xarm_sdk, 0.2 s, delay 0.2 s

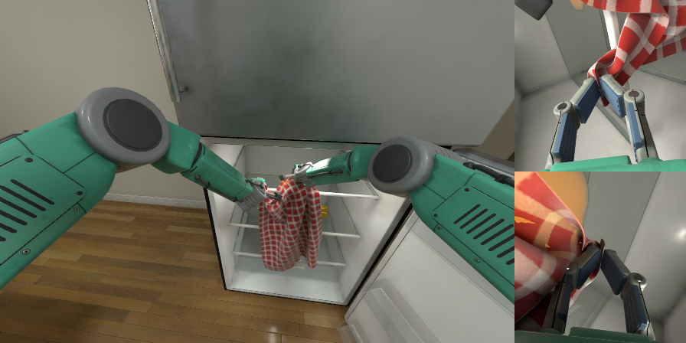R 851 -186 810, 88 1 -47, 47 0 88, 3. L 716 -14 828, 87 -16 -47, -46 9 -88, 3. Base. Head 0 32. Camera 135 -1 1254, 85 0 -53, 0 -100 0
right.set_servo_cartesian([850.9, -186.1, 810.5, 118.0, -0.3, 90.4])
right.set_gripper_position(25)
left.set_servo_cartesian([715.5, -13.6, 827.8, -117.8, 0.1, -100.4])
left.set_gripper_position(24)
base.move(0.0, 0.0, 0.0)
head.move(0.1, 31.5)

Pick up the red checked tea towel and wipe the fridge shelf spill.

right.set_servo_cartesian([851.4, -186.2, 808.5, 118.0, -0.2, 90.4])
right.set_gripper_position(0)
left.set_servo_cartesian([715.5, -13.7, 827.8, -117.7, 0.1, -100.4])
left.set_gripper_position(0)
base.move(0.1, 0.0, 0.0)
head.move(0.2, 31.5)
